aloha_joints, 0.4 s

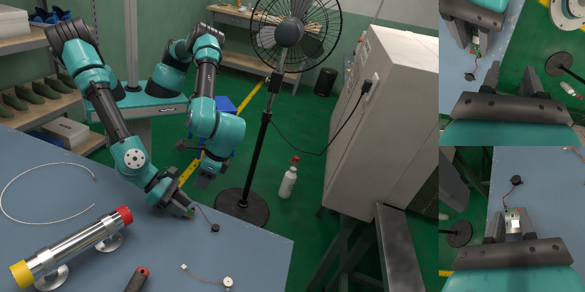R joints -1 62 72 80 24 58, 809 -56 28, 60 62 -50, 72 -69 0, 29. L joints -17 67 54 -6 70 -105, 769 19 82, -14 -20 -97, -81 59 -1, 44. Camera 1316 -299 630, -70 45 -55, 46 88 14
[-0.295, 1.166, 0.939, -0.098, 1.218, -1.841, 0.46, -0.026, 1.077, 1.264, 1.392, 0.417, 1.008, 0.31]

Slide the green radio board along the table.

[-0.331, 1.263, 0.800, -0.089, 1.261, -1.813, 0.46, 0.022, 1.018, 1.396, 1.391, 0.517, 0.895, 0.00]
